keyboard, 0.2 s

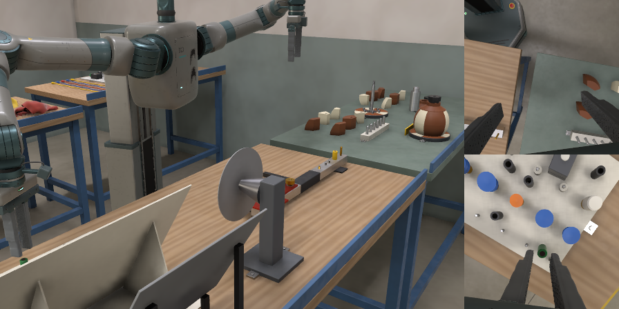R -499 576 979, -1 100 0, -23 0 -97, 28. L 257 278 2000, 0 100 0, 31 0 95, 128. Base. Camera 648, 0 33 94, 100 1 0

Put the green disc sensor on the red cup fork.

R> w1
